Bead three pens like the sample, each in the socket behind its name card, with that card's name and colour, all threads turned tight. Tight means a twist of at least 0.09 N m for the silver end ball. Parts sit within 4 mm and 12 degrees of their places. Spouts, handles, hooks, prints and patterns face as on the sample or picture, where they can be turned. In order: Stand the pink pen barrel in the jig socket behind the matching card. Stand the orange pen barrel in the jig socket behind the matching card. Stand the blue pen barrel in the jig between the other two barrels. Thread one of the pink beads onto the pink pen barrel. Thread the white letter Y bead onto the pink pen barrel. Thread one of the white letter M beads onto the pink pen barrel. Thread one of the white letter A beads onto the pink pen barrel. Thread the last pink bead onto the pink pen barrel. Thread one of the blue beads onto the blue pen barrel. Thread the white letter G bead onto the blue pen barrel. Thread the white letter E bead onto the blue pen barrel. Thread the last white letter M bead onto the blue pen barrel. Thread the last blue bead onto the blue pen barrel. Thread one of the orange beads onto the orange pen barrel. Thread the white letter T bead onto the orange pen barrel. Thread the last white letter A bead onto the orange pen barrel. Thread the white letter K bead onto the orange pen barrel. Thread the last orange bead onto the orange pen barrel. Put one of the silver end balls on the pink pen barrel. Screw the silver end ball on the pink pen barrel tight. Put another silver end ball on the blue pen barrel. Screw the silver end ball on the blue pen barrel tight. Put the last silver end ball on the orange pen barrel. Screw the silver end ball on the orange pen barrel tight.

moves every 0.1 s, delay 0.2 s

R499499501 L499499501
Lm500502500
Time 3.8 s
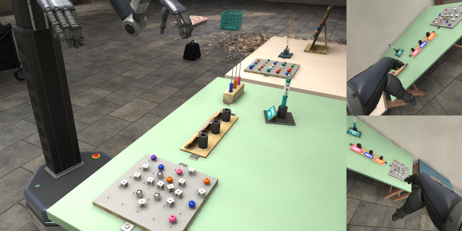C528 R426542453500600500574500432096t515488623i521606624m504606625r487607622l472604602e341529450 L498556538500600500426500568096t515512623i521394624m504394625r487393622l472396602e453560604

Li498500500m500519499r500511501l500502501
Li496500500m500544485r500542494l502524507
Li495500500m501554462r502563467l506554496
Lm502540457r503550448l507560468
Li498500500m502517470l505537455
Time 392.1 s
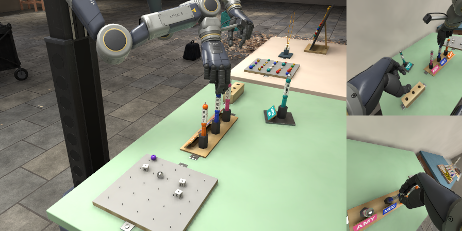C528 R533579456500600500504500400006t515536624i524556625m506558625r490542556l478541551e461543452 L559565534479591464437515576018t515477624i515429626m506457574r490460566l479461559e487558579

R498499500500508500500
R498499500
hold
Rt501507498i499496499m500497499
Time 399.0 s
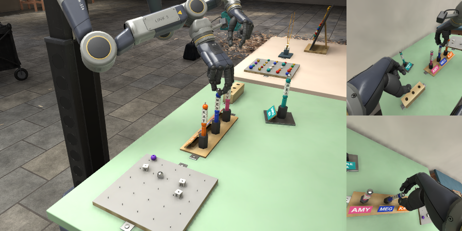C528 R533579456499600500566501425020t514529625i524563625m506564626r490541559l478541553e446549442 L558565533479591464437515576018t515477624i515429626m506457574r490460566l479461559e487558579

R498500499500453500500l500500502e482494478
R499499499500453500500r500500502
R499500499500452500500
R499500499501452500500r500500501l500500502
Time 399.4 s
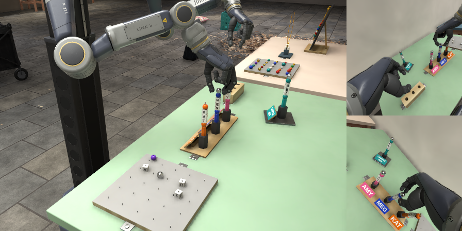C528 R532579456500600500599500487021t514529624i524564625m506565626r490540564l478540556e435549434 L558565534479591464437515576018t515477624i515429626m506457574r490460566l479461559e487558579

R499499498501453500500
R499499498501453500500l501500501
R500499500500452500500
R500498500500452500500
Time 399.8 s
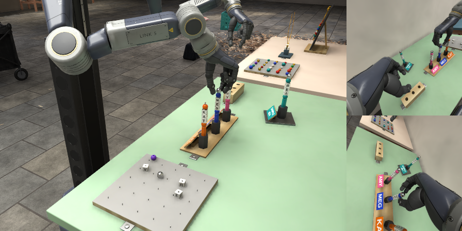C528 R532579455500600500584500554021t514529624i524564625m506565626r490540566l478539559e437541424 L558565533479591464437515576018t515477624i515429626m506457574r490460566l479461559e487558579

R500498500500453500500
R500498501501460500500
R499499501501469500500
R498499500500483499500
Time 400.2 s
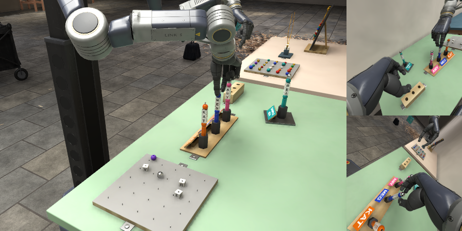C528 R532579455500600499528501596021t514529624i524564625m506565626r490540566l479540559e453530423 L558565533479591464437515576018t515477624i515429626m506457574r490460566l479461559e487558579

hold
R498500500500499500500
hold
R499499500
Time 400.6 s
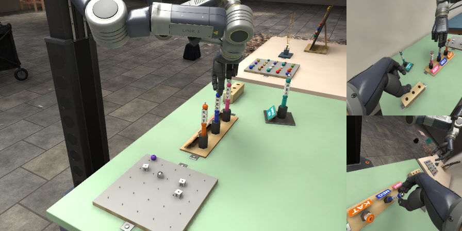C528 R533579455500600500500500600021t514529624i524564625m506565626r490540566l479540559e460525426 L558565534479591464437515576018t515477624i515429626m506457574r490460566l479461559e487558579

Rt501505500i500496500m500495500
R499499500500502500500m500494500
Rt500505500i500495500m500494499
R498500499500503500500t500505500i500495500m500494499
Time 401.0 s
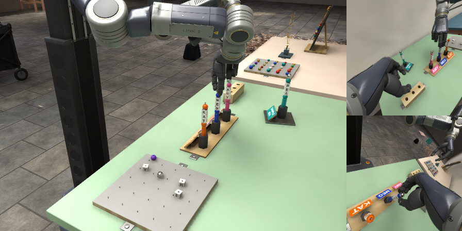C528 R533579455500600500499500600016t515531625i524562625m506563626r490540566l479540559e461525426 L558565534479591464437515576018t515477624i515429626m506457574r490460566l479461559e487558579

R498500500499505500500t500505500i500495500m500495500
R498500500499514500500t500500499i500495500m500498500e486506492
R498500500500526500500t500504498i499499499m500499499
R498500499500539499500t501510497i499498499m500498498r500500498l500500498
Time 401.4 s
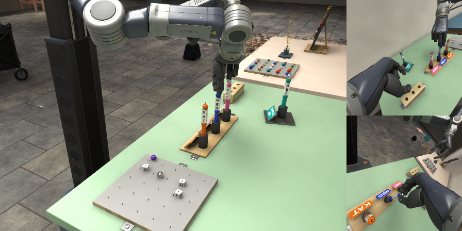C528 R533579455500600500507500600008t515534625i524557626m506557626r490540566l479540559e459526426 L558565534479591464437515576018t515477624i515429626m506457574r490460566l479461559e487558579

R498500500500547499500t502511497m500497498r500500497
R498500500500551500500i499497499m500496498r500500497l501500497
R498500500500552500500t503508498i499496498m500494498r500500497e468522505
R499499501500551500500t504507498r500500497l501501498
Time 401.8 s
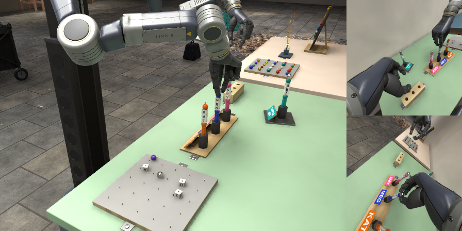C528 R532579455500600499562501578007t513536624i524558626m506558625r490540564l479540557e445535422 L558564533479591464437515576018t515477624i515429626m506457574r490460566l479461559e487558579

R500499501500550500500r500500497l500500498
R500500501500550499500
R499499500500551499500r500501497l500500498
R499499500500552500500
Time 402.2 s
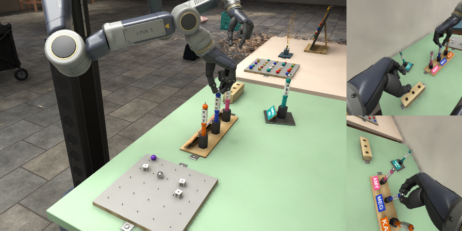C528 R532579456500600500600500505006t513536624i524557625m507557625r490540560l479540554e434547429 L558565533479591464437515576018t515477624i515429626m506457574r490460566l479461559e487558579

R500499499499552500500e527501520
R500499499499545500500t505508498m499495497r500501498l500501498
R500499499499536500500
R499499499500521501500
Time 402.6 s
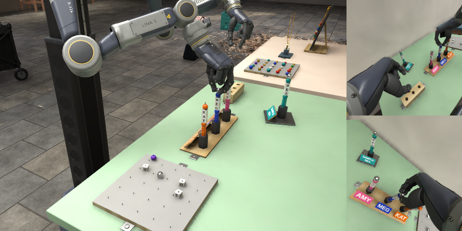C528 R532579456501600500582500443006t513536624i524556625m507557625r490541558l479540553e440549437 L558565534479591464437515576018t515477624i515429626m506457574r490460566l479461559e487558579

Rm500496498r499501499l500501499
R499499499500501500500t504506499i499499500m500497499l500501500
Rr500501501l500500501
Rt504507498i499497499r500500502l501499502
